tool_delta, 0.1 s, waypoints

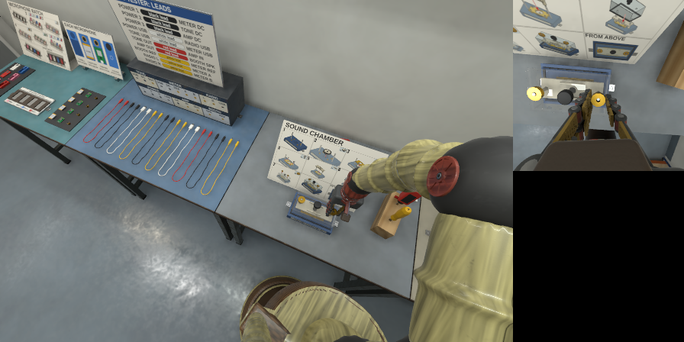R 307 867 288, 0 100 0, 96 0 -28, 27. Base. Camera 987, 0 88 48, 100 0 0

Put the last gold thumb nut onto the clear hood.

R500499499500500534493 B500501500
